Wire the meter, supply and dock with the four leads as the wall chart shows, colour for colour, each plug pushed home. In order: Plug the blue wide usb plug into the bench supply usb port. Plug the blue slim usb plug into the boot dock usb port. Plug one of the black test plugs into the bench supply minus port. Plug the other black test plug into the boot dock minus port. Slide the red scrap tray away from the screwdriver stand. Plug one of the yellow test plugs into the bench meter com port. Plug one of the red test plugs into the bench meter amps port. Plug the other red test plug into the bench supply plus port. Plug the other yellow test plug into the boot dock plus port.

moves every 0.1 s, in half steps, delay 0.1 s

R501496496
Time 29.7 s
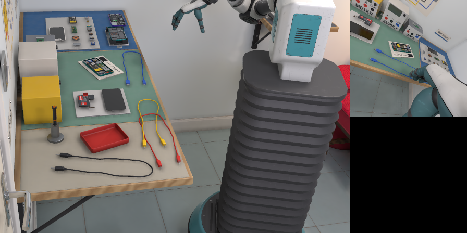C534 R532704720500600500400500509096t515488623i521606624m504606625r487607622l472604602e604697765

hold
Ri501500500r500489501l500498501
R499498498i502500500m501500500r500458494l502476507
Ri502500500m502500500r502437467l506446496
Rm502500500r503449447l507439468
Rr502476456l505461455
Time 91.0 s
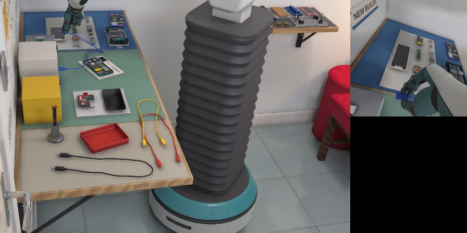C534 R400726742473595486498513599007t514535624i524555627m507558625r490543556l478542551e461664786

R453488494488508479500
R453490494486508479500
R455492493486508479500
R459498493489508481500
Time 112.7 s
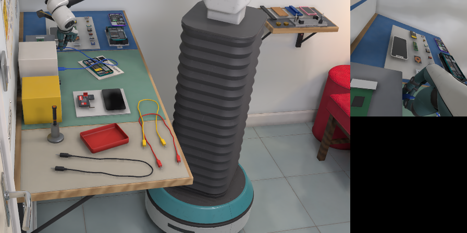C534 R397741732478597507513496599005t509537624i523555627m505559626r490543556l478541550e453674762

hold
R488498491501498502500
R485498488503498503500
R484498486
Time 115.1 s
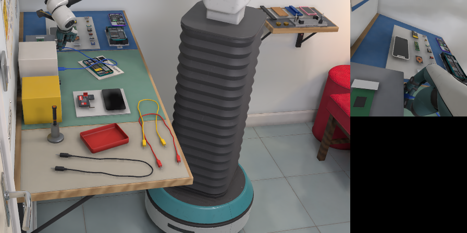C534 R396741732477597505512497599005t511536624i526554627m506559626r490543556l478541550e452673763

R502496499t505510496i497495497m500496497r500499502l501500503
Rt504496500i498508499m500505499r500498505l501498507
R502496499t504491500i499509498m500508499r500498509l501498505
Rt503490500i499513499m500508499
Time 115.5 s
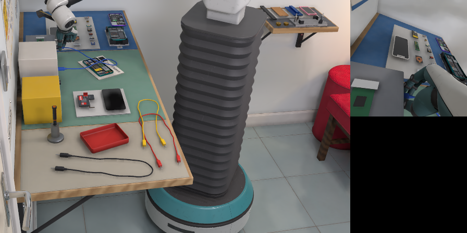C534 R396742732478597505512497599011t513534624i524558626m506561625r490541560l478540555e453673762

R501496502i500508499m500505500l500500502
Rt500497500i500503500m500501500r500500502
hold
R509486501498502501500t500505500i499500500l501500502
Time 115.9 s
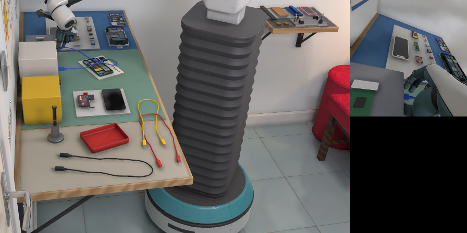C534 R396741733478597505512497599027t515526624i524567625m507567625r490541566l478540558e453673762

R519464500498504501500t501513498i499497500m500496499r500500498l501500500
R538448495493512498500t500505499i500498500m500498500r500500499l501500501
R564444483488522496500t500497501i501499501m500500501r500499500
R588454466480534492500r500500501
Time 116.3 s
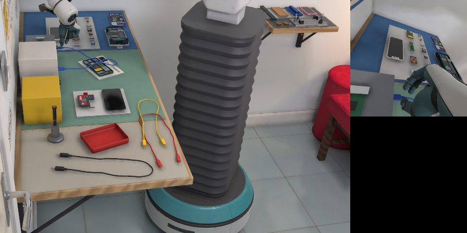C534 R401735732478598503517501599016t516534623i523565625m507565625r490540565l479540559e451667765

R608472446477544489500i500501500
R609488437475546490500t500498500
R595498440478540493500
R567500455484528497500
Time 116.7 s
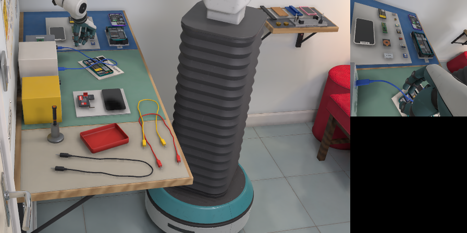C534 R421730722483598494544513589023t515528625i524566625m507566626r490540566l479540559e449660768

R534500475
R512498491497506499500
R502498499499502498500
R502498499
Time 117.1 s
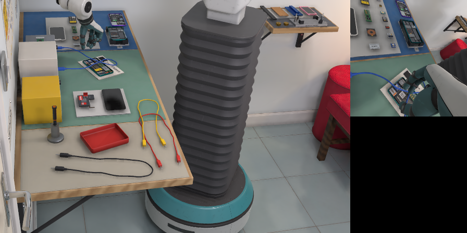C534 R427731718483598491552517584024t515528624i524566625m507566626r490540566l479540559e450662768

hold
B503501502
B508502506
B514503511
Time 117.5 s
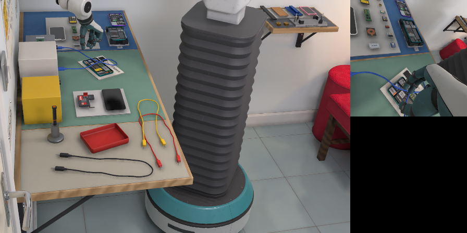C534 R427731717483598490552517584024t515528624i524566625m507566626r490540566l479540559e450662767

B520504515
B526505519
B531507522
B536508526
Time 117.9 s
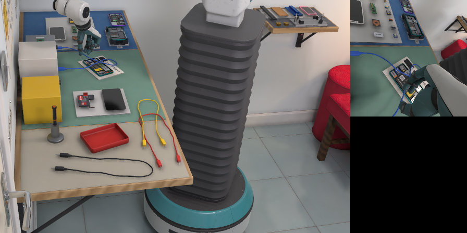C534 R426731700484598490548517586024t515528624i524566625m507566626r490540566l479540559e447662754

B540509529
B543510533
B546511535
B549512537
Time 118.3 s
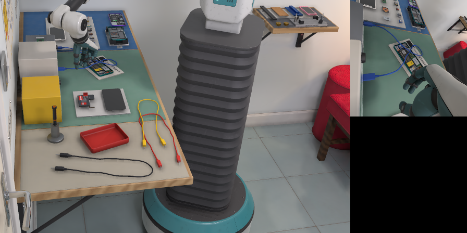C534 R427731670485598488540517590024t515528624i524566625m507566626r490540566l479540559e443662728

B551512538
B553513540
B554513540
B554513540
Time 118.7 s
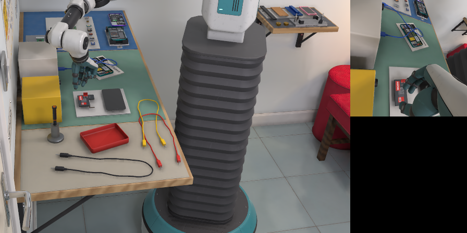C534 R432731632486598487529517594024t515528624i524566625m507566626r490540566l479540559e442662692

B553513539
B552513539
B550512537
R503496501 B547511535
